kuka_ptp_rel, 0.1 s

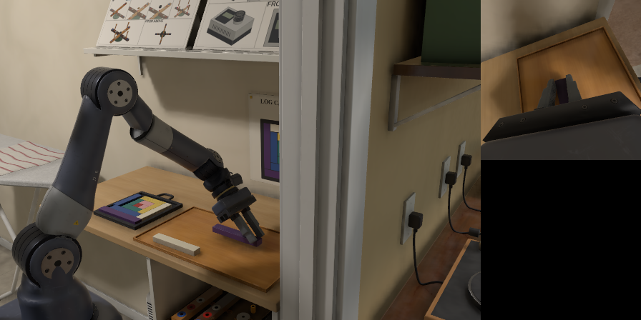R joints 12 35 93 127 -57 113, 479 -239 47, -1 -68 -73, -100 3 -1, 23. Torso joints 438. Base. Camera -360 -835 591, 76 57 -31, 60 -80 -3

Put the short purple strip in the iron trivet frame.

PTP_REL {A1 -1.82, A2 -2.27, A3 0.96, A4 1.26, A5 0.18, A6 -2.30}
GRIP(12.9)
